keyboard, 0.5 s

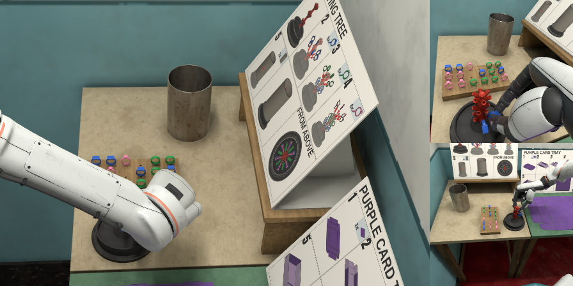R -82 1073 901, -35 91 24, 51 -3 86, 0, tips 21 54 176, 23 80 178, 9 64 89, -14 61 80, -31 59 72. Base. Camera 1157, 4 69 72, 100 -6 0

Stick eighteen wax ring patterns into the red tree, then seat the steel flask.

> thumb -1 -12 3 index -2 10 3
